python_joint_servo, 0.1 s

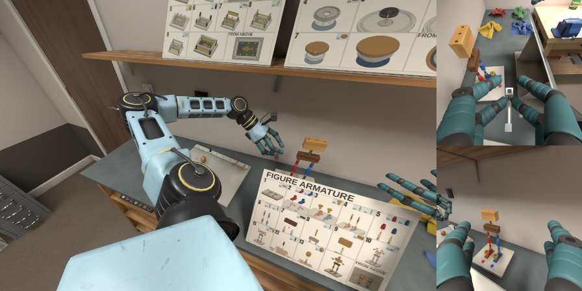R joints 68 -2 -53 42 -55 45 -167, 642 164 337, 21 97 -8, 98 -21 0, 112, tips 19 -66 131, 19 66 131, -19 66 131, -19 -66 131. L joints 66 117 -73 114 142 -48 26, 417 422 295, 59 -50 -63, -66 -75 -2, 22, tips 19 19 131, 19 -19 131, -19 -8 128, -19 9 128. Torso joints 800. Base. Head 72 38. Camera 79 85 653, 24 75 -62, 95 -30 0
right.servo_j([1.194, -0.030, -0.927, 0.728, -0.953, 0.789, -2.913])
right.gripper.move(0.112)
right.move_thumb(0.019, -0.066, 0.131)
right.move_index(0.019, 0.066, 0.131)
right.move_middle(-0.019, 0.066, 0.131)
right.move_ring(-0.019, -0.066, 0.131)
left.servo_j([1.150, 2.034, -1.272, 1.985, 2.477, -0.845, 0.457])
left.gripper.move(0.022)
left.move_thumb(0.019, 0.019, 0.131)
left.move_index(0.019, -0.019, 0.131)
left.move_middle(-0.019, -0.008, 0.128)
left.move_ring(-0.019, 0.009, 0.128)
torso.move(0.800)
base.move(0.000, 0.000, 0.000)
head.move(1.264, 0.668)

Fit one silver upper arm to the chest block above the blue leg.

right.servo_j([1.194, -0.030, -0.926, 0.728, -0.953, 0.791, -2.913])
left.servo_j([1.073, 1.798, -1.058, 1.855, 2.294, -0.834, 0.720])
left.move_middle(-0.019, 0.003, 0.123)
left.move_ring(-0.019, -0.002, 0.122)
